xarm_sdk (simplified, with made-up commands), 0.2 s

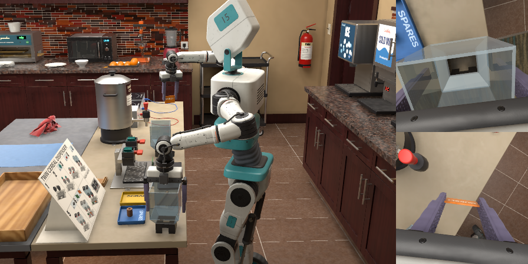R 546 -367 1064, 14 -15 -98, -74 -67 0, 63. L 171 610 893, 0 0 -100, -97 -25 0, 128. Base. Camera -427 1995 1713, 30 -90 -32, -95 -32 0
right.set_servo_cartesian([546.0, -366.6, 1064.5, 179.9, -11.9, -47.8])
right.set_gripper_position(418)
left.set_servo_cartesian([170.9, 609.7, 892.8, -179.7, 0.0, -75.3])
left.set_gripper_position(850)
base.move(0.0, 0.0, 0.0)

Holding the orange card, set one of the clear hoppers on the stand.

right.set_servo_cartesian([546.0, -366.6, 1064.6, 179.9, -11.9, -47.8])
right.set_gripper_position(378)
left.set_servo_cartesian([170.8, 609.7, 892.9, -179.7, -0.1, -75.3])
left.set_gripper_position(677)
